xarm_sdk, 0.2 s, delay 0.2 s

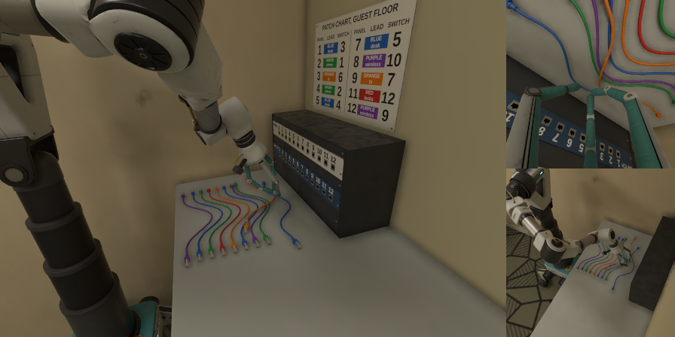R 623 -24 880, 40 13 -91, -21 98 5, 16, tips 0 -29 200, 6 4 199, -6 3 199. Base. Camera 395 -685 1262, 22 89 -40, 96 -27 -6
arm.set_servo_cartesian([623.5, -24.1, 879.6, 177.0, 25.0, -169.3])
arm.set_gripper_position(77)
arm.move_thumb(0.0, -29.3, 199.6)
arm.move_index(5.7, 3.6, 199.4)
arm.move_middle(-6.2, 3.4, 199.4)
base.move(0.0, 0.0, 0.0)

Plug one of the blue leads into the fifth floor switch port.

arm.set_servo_cartesian([623.8, 17.8, 883.2, 176.9, 24.7, -149.6])
arm.set_gripper_position(74)
arm.move_index(5.0, 3.5, 199.2)
arm.move_middle(-5.1, 3.5, 200.0)
base.move(0.0, -0.1, 0.0)
